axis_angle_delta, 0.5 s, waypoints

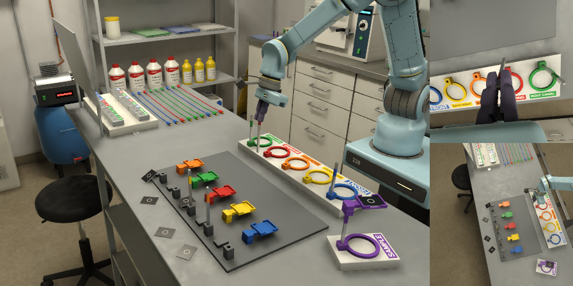R 499 -176 180, 32 0 -95, 1 -100 0, 5. Base. Camera 1141 680 612, -45 -78 -44, -87 50 -1

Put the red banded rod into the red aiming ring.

position: -3.8 -0.4 -0.2; rotation: 0.11 0.95 -0.31 0.4; gripper: 0.0
